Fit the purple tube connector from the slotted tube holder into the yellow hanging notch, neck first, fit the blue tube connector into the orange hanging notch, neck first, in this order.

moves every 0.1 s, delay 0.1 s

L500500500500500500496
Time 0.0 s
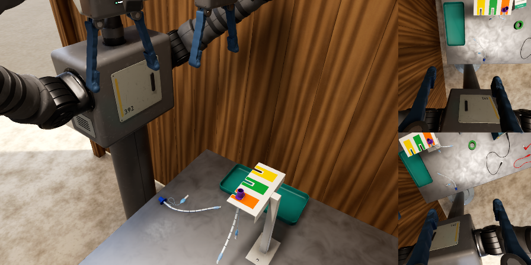C537 R464570386500600500427500432124e401541344 L511577428500600500427500432124e553545493

L501503496499500499500
L501507490498499498483
L503516478496498496500
L505526464494497493486
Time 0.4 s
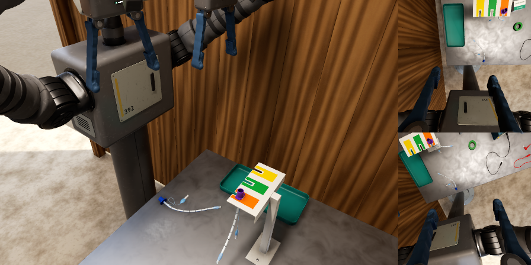C537 R464570387500600500427500432124e401541344 L511578426501600499427500432107e553545492

L507535452492496491500
L508540445491496490486
L508542442490495489500
L508543441489495489486
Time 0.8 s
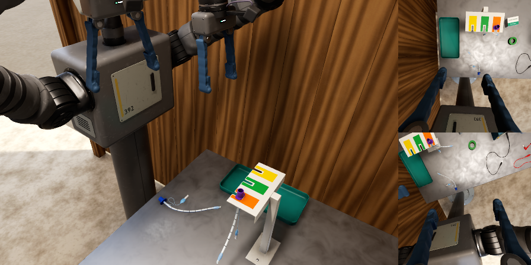C537 R464570386500600500427500432124e401541344 L513589411511599491430501428080e553549483

L509543440489495489500e497522460
L509543440489495489485e495524459
L509543439489495488500
L508543439489495488489
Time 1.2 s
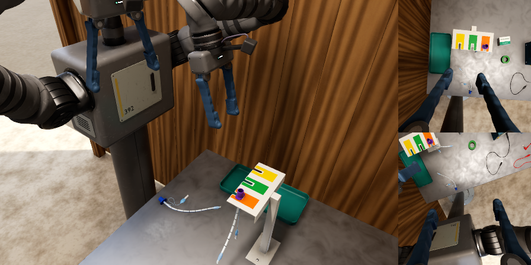C537 R464570387500600500427500432124e401541344 L516603392523596482435502424053e552555470

L508541443489496489500
L508537448490496490497
L506529459492497492500
L504521469493498494500
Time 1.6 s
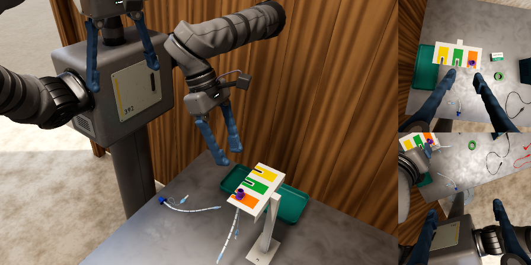C537 R464570386500600500427500432124e401541344 L519616374536590474439501421040e548562458

L503513481495499496500
hold
hold
hold
